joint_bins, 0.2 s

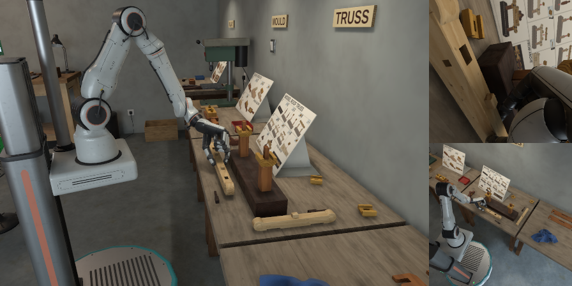R joints -14 25 130 106 -56 -71, 536 -79 50, -16 -62 -77, 97 -26 1, 12, tips 22 43 176, 23 89 177, 10 62 90, -14 59 80, -31 59 73. Torso joints 505. Base. Camera 42 -1164 592, 37 86 -36, 91 -41 -2

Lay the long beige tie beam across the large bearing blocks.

128 110 129 143 127 104 0 128 128 128 128 128 128 128 129 127 128 129 128 128 128 128 128 128 128 128
